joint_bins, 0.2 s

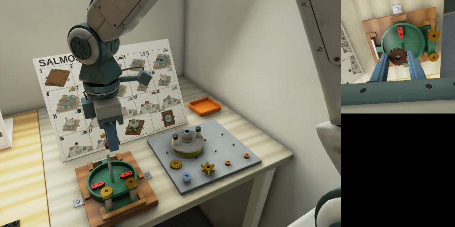R joints 6 29 34 111 -22 46 -44, 495 164 924, -1 0 -100, -99 11 0, 32. Torso joints 498. Base. Camera 53 256 1268, 74 -41 -53, -49 -87 -1

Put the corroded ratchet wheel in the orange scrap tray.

142 128 125 126 130 129 135 51 129 128 128 128
